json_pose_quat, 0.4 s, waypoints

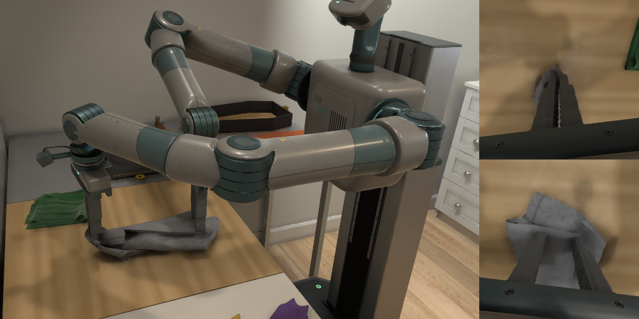R 483 -3 800, 1 0 -100, 12 99 0, 43. L 731 4 836, -1 -9 -100, 18 -98 9, 4. Base. Camera 804 915 1423, -38 -82 -42, -92 40 6
{"right": {"position": [0.483, -0.003, 0.800], "rotation": [0.003, 0.061, 0.998, -0.002], "gripper": 0.043}, "left": {"position": [0.731, 0.004, 0.836], "rotation": [0.045, 0.995, 0.090, -0.007], "gripper": 0.004}, "base": [0.000, 0.000, 0.000]}

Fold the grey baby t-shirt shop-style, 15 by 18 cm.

{"right": {"position": [0.482, -0.003, 0.784], "rotation": [0.002, 0.061, 0.998, -0.002], "gripper": 0.040}, "left": {"rotation": [0.044, 0.995, 0.090, -0.007], "gripper": 0.000}}
